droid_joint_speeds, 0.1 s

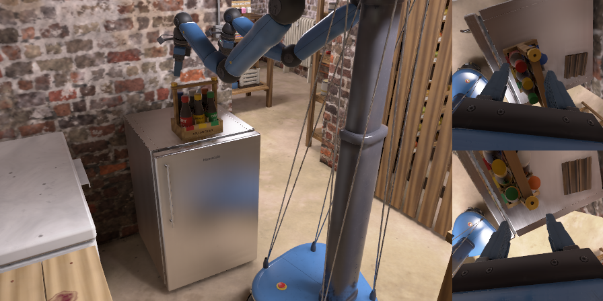R joints -24 42 83 0 -109 139, 637 37 1182, 24 11 -96, 88 -43 17, 60. L joints 3 40 86 0 -110 -133, 678 249 1182, 27 1 -96, 74 -64 20, 60. Torso joints 831. Base. Camera -798 1180 1626, 70 -57 -44, -64 -77 -1

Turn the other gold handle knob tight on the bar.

[-0.02, -0.19, 0.40, -0.07, 0.03, 0.01, 0.36, 0.03, -0.23, 0.43, 0.07, 0.10, 0.01, 0.36, 0.000, 0.000, 0.000, 0.00]
